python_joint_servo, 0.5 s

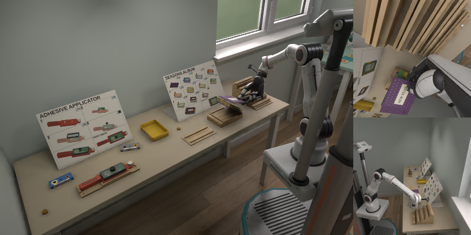R joints 9 24 98 2 101 31, 548 124 96, -23 94 -24, -12 -27 -95, 0, tips 21 54 177, 38 73 178, 13 76 178, -14 61 79, -31 59 72. Torso joints 378. Base. Camera -716 944 924, 80 -25 -54, -32 -95 -4
arm.servo_j([0.158, 0.414, 1.711, 0.033, 1.756, 0.538])
arm.gripper.move(0.000)
arm.move_thumb(0.021, 0.054, 0.177)
arm.move_index(0.038, 0.073, 0.178)
arm.move_middle(0.013, 0.076, 0.178)
arm.move_ring(-0.014, 0.061, 0.079)
arm.move_little(-0.031, 0.059, 0.072)
torso.move(0.378)
base.move(0.000, 0.000, 0.000)

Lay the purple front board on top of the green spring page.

arm.servo_j([0.158, 0.406, 1.716, 0.022, 1.733, 0.554])
arm.move_thumb(0.031, 0.096, 0.157)
arm.move_index(0.028, 0.054, 0.170)
arm.move_middle(0.007, 0.057, 0.166)
arm.move_ring(-0.015, 0.060, 0.080)
base.move(0.000, 0.000, -0.001)
